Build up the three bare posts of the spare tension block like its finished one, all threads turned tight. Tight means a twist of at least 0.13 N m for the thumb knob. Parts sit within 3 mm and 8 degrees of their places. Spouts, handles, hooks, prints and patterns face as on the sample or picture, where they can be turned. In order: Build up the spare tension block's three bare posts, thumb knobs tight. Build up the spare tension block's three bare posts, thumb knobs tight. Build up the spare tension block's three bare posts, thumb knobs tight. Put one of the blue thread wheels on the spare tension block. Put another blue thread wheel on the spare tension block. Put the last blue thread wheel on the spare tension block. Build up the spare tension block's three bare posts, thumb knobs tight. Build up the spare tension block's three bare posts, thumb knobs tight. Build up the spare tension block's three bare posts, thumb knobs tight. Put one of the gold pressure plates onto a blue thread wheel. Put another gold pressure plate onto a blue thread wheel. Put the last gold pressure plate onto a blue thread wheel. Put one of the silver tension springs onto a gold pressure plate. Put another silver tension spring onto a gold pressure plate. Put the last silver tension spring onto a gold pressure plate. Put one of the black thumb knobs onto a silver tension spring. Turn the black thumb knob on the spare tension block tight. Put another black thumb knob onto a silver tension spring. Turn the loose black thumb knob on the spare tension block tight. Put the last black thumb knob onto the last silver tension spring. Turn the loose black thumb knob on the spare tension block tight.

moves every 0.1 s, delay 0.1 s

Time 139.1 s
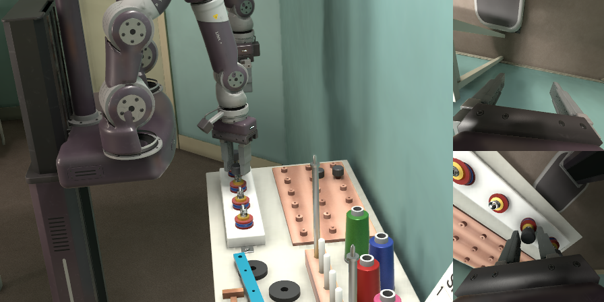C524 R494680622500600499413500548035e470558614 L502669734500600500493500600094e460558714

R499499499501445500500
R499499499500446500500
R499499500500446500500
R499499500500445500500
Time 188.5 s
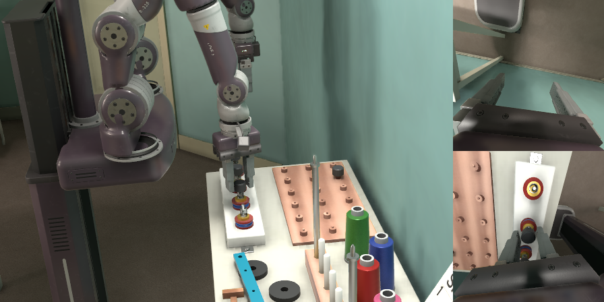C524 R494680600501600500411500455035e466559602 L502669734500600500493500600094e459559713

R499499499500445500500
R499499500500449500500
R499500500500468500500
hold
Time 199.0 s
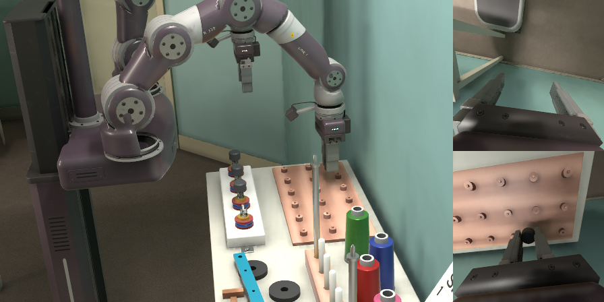C524 R547686630501600500485500599027e497581618 L502669735500600500493500600094e459559713

R463488466499488501500
R462490466499488501500
R462490466499487501500
R462491465500487501500
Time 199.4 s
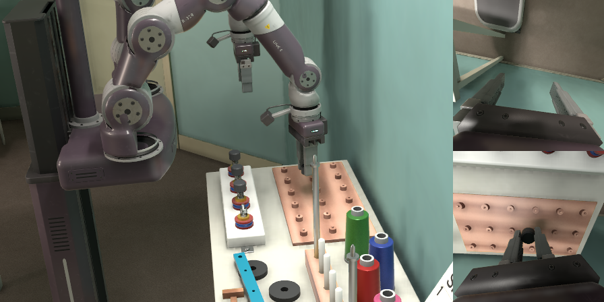C524 R532680615501600500468500595027e487570609 L502669734500600500493500600094e459559713

R461492465500488501500
R461492465499488500500
R462494466499487500500
R462495466499487501500
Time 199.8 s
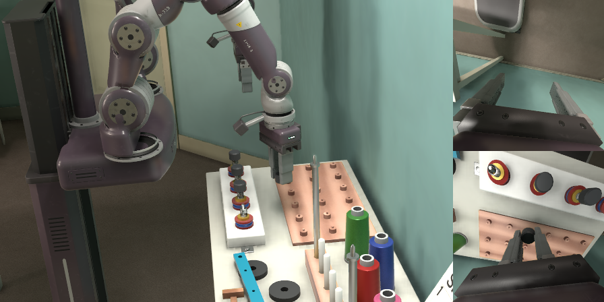C524 R516677599501600501451500587027e476562601 L502669734500600500493500600094e459559713

R462497465499488501500
R463499467499488501500
R471502474499490501500
R480504482499494500500
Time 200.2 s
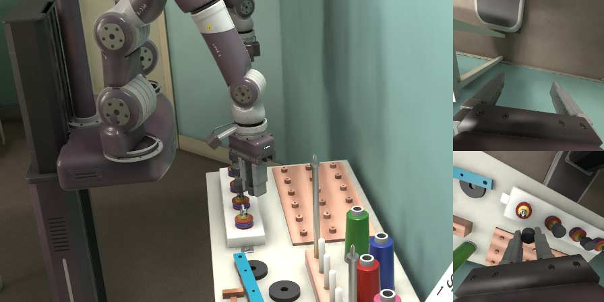C524 R502676586501600500437500578027e466559594 L502669734500600500493500600094e459559713

R490504491499497500500
R497501497
hold
hold
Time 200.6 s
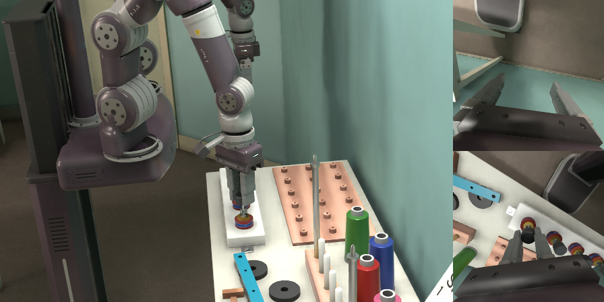C524 R496677579501600499431501573027e465559592 L502669734500600500493500600094e459559713

R499501500
R499503500
R500506500
R500507500
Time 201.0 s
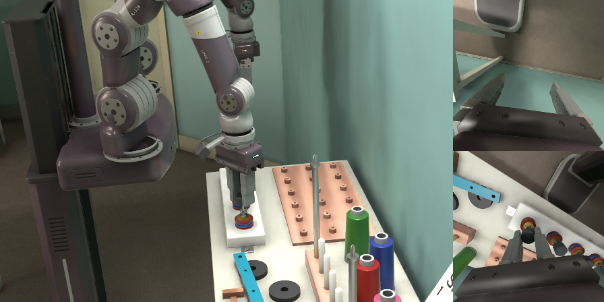C524 R496678579501600499431501573027e465559592 L502669734500600500493500600094e459559713

R499504500
hold
hold
R499501500500522500500
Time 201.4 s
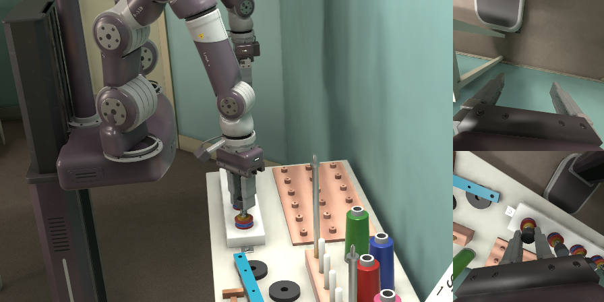C524 R496680579501600499431501573027e467560591 L502669734500600500493500600094e459559713

R499501500500545500500
R499501500501553500500
R499501500501554500500
R499501500500554500500
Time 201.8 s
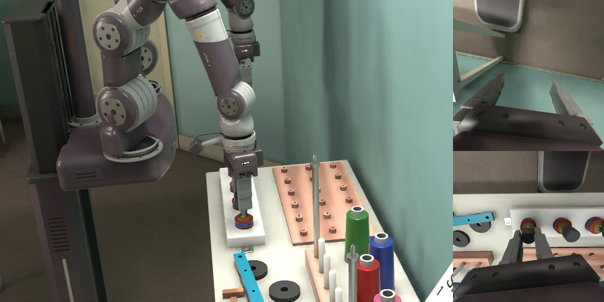C524 R496680579501600500487500599027e467560591 L502669734500600500493500600094e459559713

R499501501500554500500
R499501501500554500500
R499501501500554500500
R499501501500554500500
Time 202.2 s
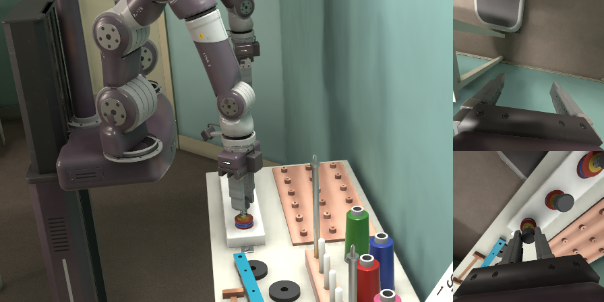C524 R496680579501600499563500578027e467560591 L502669734500600500493500600094e459559713

R499501501500555500500
R499501501500555500500
R499501501500554500500
R500501501500554500500
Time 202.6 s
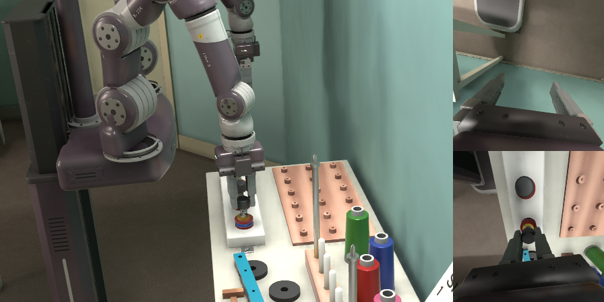C524 R496680579501600499600499508027e467560591 L501669734500600500493500600094e459559713

R500501501500554500500
R500501501500554500500
R500501501500554500500
R500501501500554500500
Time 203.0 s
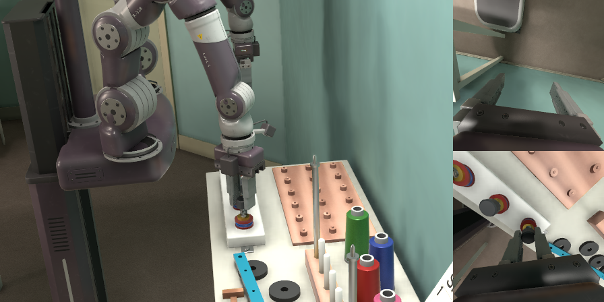C524 R495680579501600499574499433027e467560591 L501669734500600500493500600094e459559713

R500501501500554500500
R500501501500554500500
R500501501500551500500
R500501501500532500500
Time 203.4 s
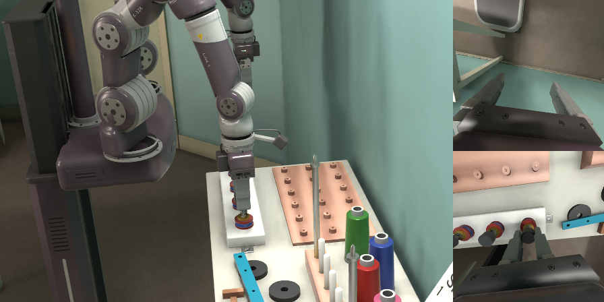C524 R495680579501600499504499400027e467560591 L501669734500600500493500600094e459559713

hold
R500501501501502500500
hold
hold
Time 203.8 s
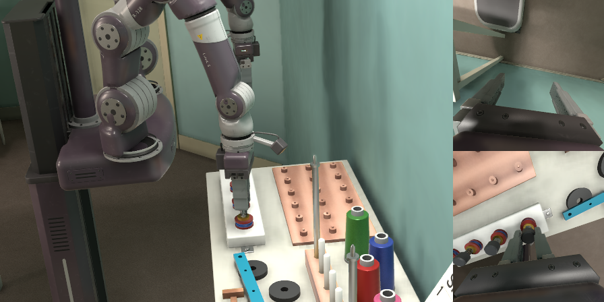C524 R495680579500600500485500401027e467560591 L501669734500600500493500600094e459559713

R500501500500500500510
R500501500500500500509
hold
R500499500
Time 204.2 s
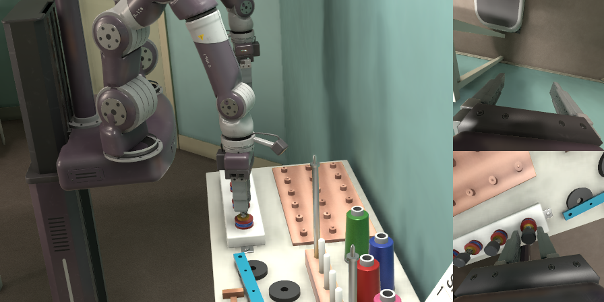C524 R496680579500600499485499401036e467561591 L502669734500600500493500600094e459559713

R500499500500496500500
R499499500500477500500
R499499500501457500500
R499499500501447499500
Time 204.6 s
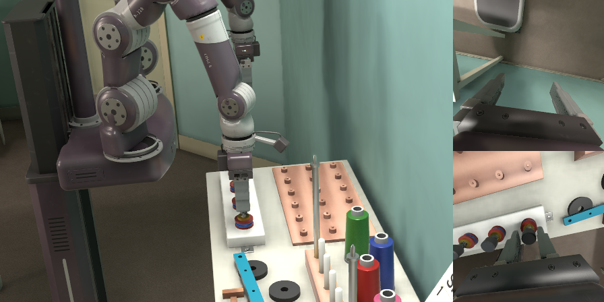C524 R496680579500600500509500400036e467561591 L502669734500600500493500600094e459559713

R499500500500445499500
R499500500500445500500
R500499500500445500500
R500499500500445500500
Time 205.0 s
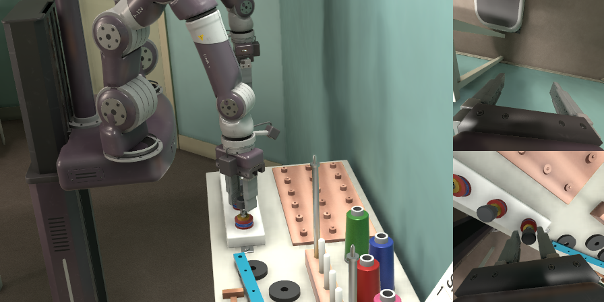C524 R496680579500600500579500439036e467561591 L502669734500600500493500600094e459559713

R499499500500445500500
R499500500501446500500
R499500500501446500500
R499499500500445500500
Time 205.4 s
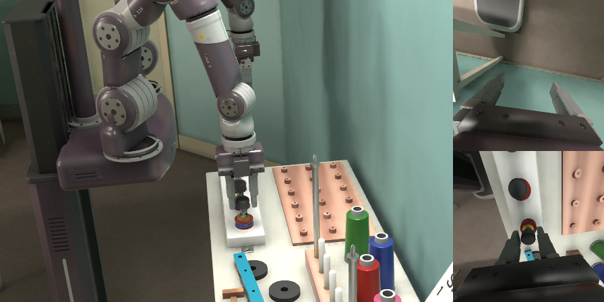C524 R496680579500600500599500517036e467561591 L502669734500600500493500600094e459559713

R499499500500445500500
R499499500500445500500
R499500500500445500500
R499500500500445500500
